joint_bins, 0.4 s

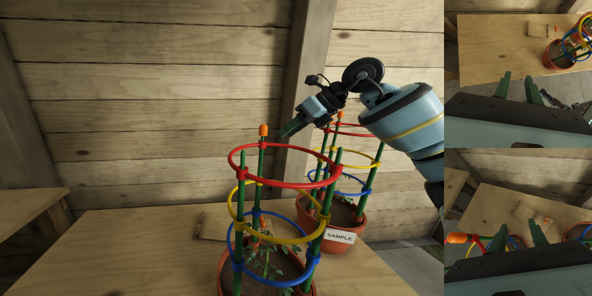R joints 131 90 -54 102 -82 92 17, 443 -523 1186, 67 13 -73, 3 -99 -15, 44. L joints 127 34 -46 108 97 -101 -156, 465 109 1195, 34 -46 -82, -80 -59 0, 30. Torso joints 364. Base. Head -40 19. Camera 200 -60 1307, 72 -61 -33, -64 -77 0

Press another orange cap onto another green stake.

89 137 102 130 99 84 138 102 128 128 128 128 128 128 128 70 128 128 128 128 128 128
